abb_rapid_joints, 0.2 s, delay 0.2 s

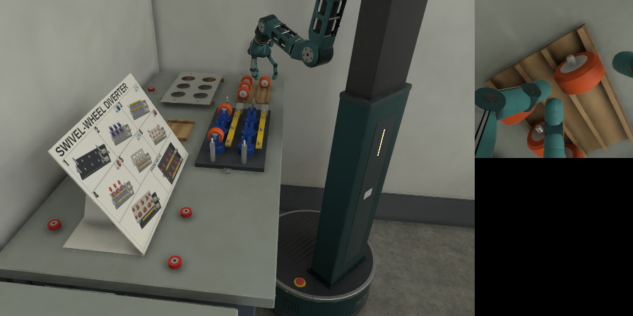R joints 4 2 105 -9 -68 -166, 456 -43 57, 0 0 -100, -95 30 0, 45, tips 0 -13 152, 58 34 153, -11 6 152. Torso joints 811. Base. Camera -655 1026 632, 64 -54 -55, -65 -76 1
MoveAbsJ [3.9,2.4,104.6,-9.3,-68.1,-166.1], vmax, fine, tool0;
g_MoveTo 44.9;
Set_thumb [0.0,-12.5,152.4];
Set_index [58.3,33.7,152.5];
Set_middle [-10.8,6.2,152.5];
Set_torso [810.5];
Set_base [0.0,0.0,0.0];

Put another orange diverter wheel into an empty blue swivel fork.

MoveAbsJ [4.2,1.7,100.3,-9.6,-63.0,-165.4], vmax, fine, tool0;
g_MoveTo 44.8;
Set_index [58.0,33.6,152.6];
Set_middle [-10.7,6.5,152.5];
